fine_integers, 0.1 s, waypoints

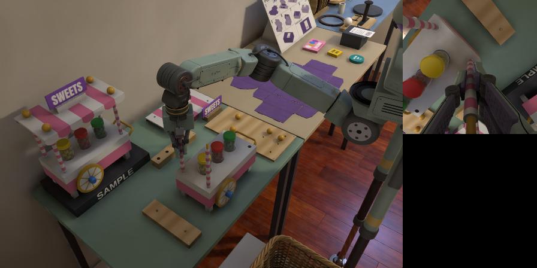R 679 342 214, 0 0 -100, 82 57 0, 9. Base. Camera 237 963 936, 38 -65 -66, -87 -49 -3
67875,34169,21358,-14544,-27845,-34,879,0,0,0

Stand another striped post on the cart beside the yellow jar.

67871,34172,21358,-14689,-27745,14,2598,34,-24,1
